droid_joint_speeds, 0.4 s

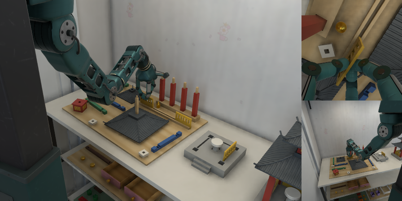R joints -1 32 77 -13 -71 -160, 616 -12 71, 0 1 -100, -95 32 0, 1, tips 0 -14 152, 6 3 153, -6 3 153. Torso joints 646. Base. Camera -465 -523 732, 79 36 -50, 42 -91 2

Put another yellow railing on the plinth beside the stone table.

[0.07, -0.16, 0.60, -0.17, -0.49, 0.17, 0.98, 0.000, 0.000, 0.000, 0.000, 0.000, 0.000, 0.000, 0.000, 0.000, 0.000, 0.000, 0.000, 0.000]
